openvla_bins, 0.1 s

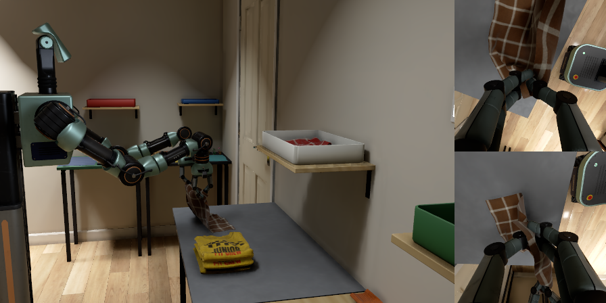R -106 181 1709, -1 95 32, -97 7 -24, 0, tips 0 -2 145, 12 4 146, -12 3 147. L -173 153 1868, 12 99 -3, -84 9 -54, 0, tips 0 0 143, 12 -4 147, -12 -4 147. Base. Camera 1413, 1 -98 -18

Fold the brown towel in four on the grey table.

131 127 129 128 128 128 0 128 128 128 128 128 128 128 128 128 131 128 129 128 128 128 0 128 128 128 128 128 128 128 128 128 124 128 128
